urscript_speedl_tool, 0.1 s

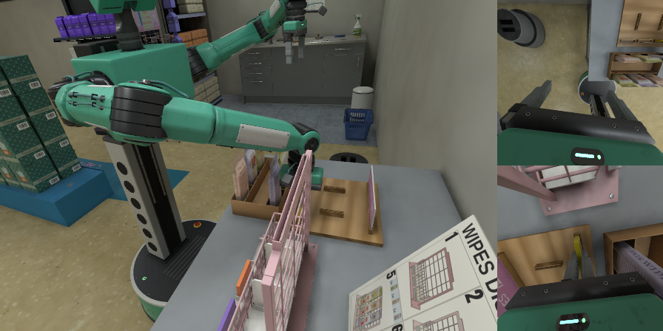R 107 500 598, 0 100 0, -94 0 33, 7. L 159 169 1044, 0 100 0, -49 0 -87, 110. Base. Camera 562, -5 51 86, 100 9 0

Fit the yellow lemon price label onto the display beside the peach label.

speedl(in_tool([0.029, 0.012, -0.155, 0.00, 0.00, 0.00]), a=5) # right
rq_move(255) # right
speedl(in_tool([0.000, 0.000, 0.000, 0.00, 0.00, 0.00]), a=5) # left
rq_move(0) # left
set_base([0.000, 0.000, 0.00])
